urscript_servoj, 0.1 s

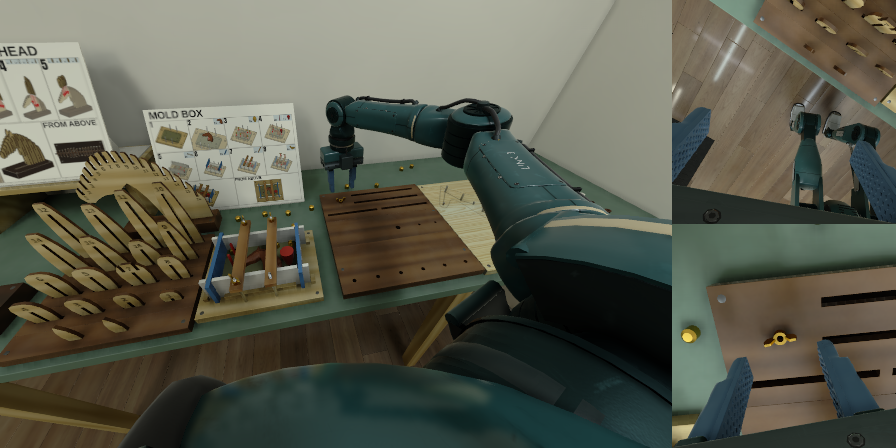R joints 94 42 -100 59 96 -86 30, 582 -359 63, -1 -1 -100, -22 -97 2, 52. L joints -25 135 36 91 130 -92 25, 438 325 298, 0 0 -100, 0 -100 0, 110. Torso joints 377. Base. Head -31 43. Camera 100 -44 441, 62 -38 -68, -52 -85 0
servoj([1.6408, 0.7376, -1.7539, 1.0383, 1.6741, -1.4955, 0.5187]) # right
rq_move(135) # right
servoj([-0.4316, 2.3619, 0.6299, 1.5815, 2.2732, -1.6013, 0.4416]) # left
rq_move(0) # left
set_torso([0.377])
set_base([0.000, 0.000, 0.0000])
set_head([-0.5495, 0.7503])

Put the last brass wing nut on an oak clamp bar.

servoj([1.5986, 0.7361, -1.7511, 1.0296, 1.6574, -1.4505, 0.5161]) # right
set_base([0.000, 0.000, 0.0001])
set_head([-0.5477, 0.7499])
